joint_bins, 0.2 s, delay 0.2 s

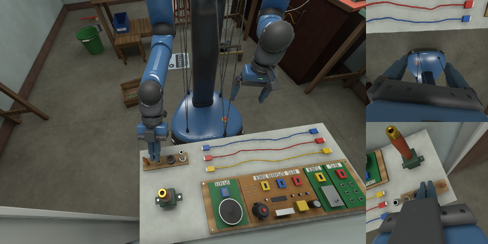R joints 10 -5 101 0 -57 0, 540 -297 87, 62 -11 -77, -17 -98 0, 7. L joints -25 -5 120 4 -109 -165, 378 62 146, 7 -11 -99, -20 -98 9, 94. Torso joints 726. Base. Camera 750 -183 637, -52 0 -85, 10 99 -7

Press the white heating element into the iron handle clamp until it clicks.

125 143 135 129 107 127 0 128 128 128 128 128 128 255 128 128 128 128
